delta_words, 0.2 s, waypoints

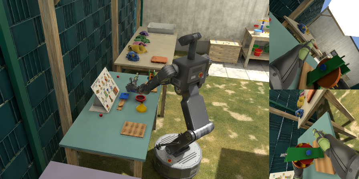R 285 1167 2155, -99 1 11, 10 50 86, 30, tips 60 101 75, 27 141 99, 5 151 105, -17 136 106, -41 112 95. L 116 1172 2171, 94 -4 34, 34 6 -94, 29, tips 55 -104 74, 27 -144 97, 5 -153 102, -17 -145 97, -40 -123 85. Base. Camera 1282, 1 52 86, 100 -2 0

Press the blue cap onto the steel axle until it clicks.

R left 5 up 1 away 2 tipaway 2 cw 2 tipright 1 close 1t495503499i500502497m499502498r500509491l501511490 L right 8 up 1 away 2 tipaway 0 open 1t500500500i500500499m500500500r500501500l500500500 B500500500
